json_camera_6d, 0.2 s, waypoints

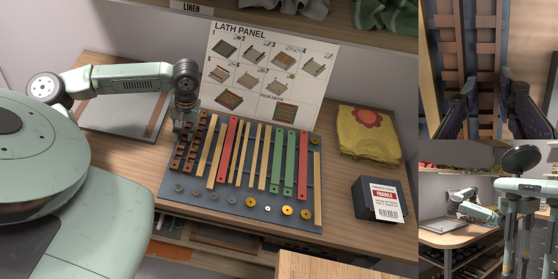R -81 -15 1092, -8 63 77, -98 -20 6, 25. Base. Camera 1682, 8 -63 -77
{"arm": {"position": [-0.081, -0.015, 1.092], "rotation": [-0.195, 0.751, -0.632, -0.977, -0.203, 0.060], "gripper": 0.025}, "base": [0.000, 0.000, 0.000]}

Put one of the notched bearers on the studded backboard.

{"arm": {"position": [-0.079, -0.028, 1.076], "rotation": [-0.207, 0.751, -0.627, -0.975, -0.212, 0.068], "gripper": 0.014}, "base": [0.000, 0.000, 0.000]}
